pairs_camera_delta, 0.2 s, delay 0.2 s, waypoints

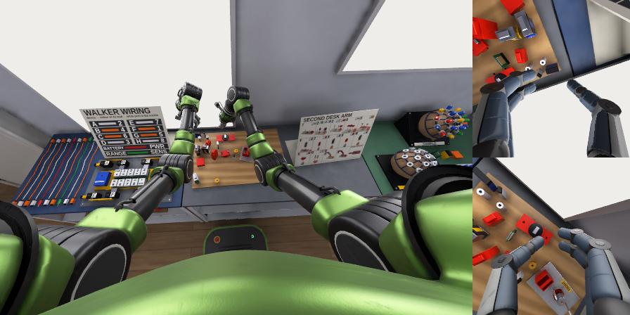R -51 -201 891, -6 5 100, 66 -74 8, 21, tips 0 -20 145, 12 19 146, -12 19 147. L -258 -196 895, 0 49 87, -91 -36 20, 49, tips 0 34 145, 12 -32 147, -12 -32 147. Base. Camera 1583, 0 -49 -87

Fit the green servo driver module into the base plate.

R: position x=-62 y=+68 z=+27 rotation rx=-22.4 ry=+12.4 rz=+34.7 grip=-1 thumb thumb_x=+0 thumb_y=+0 thumb_z=+0 index index_x=+0 index_y=+0 index_z=+0 middle middle_x=+0 middle_y=+0 middle_z=+0 | L: position x=+0 y=+0 z=+0 grip=+1 thumb thumb_x=+0 thumb_y=+0 thumb_z=+0 index index_x=+0 index_y=-1 index_z=+0 middle middle_x=+0 middle_y=-1 middle_z=+0 | base forward=+0 left=+0 turn_left=+0.0
